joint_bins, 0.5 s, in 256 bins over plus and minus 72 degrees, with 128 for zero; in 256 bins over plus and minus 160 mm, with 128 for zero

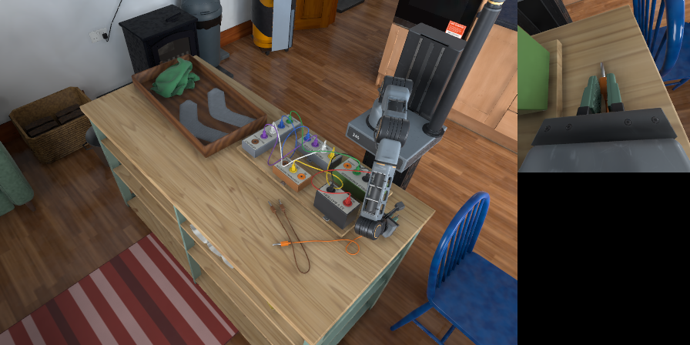R joints -31 75 63 30 96 22, 381 299 22, -86 5 -50, 6 100 0, 13. Torso joints 571. Base. Camera 1293 562 1171, -44 -50 -74, -75 66 1

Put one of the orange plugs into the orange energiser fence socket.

129 111 141 128 128 127 0 128 128 128 128
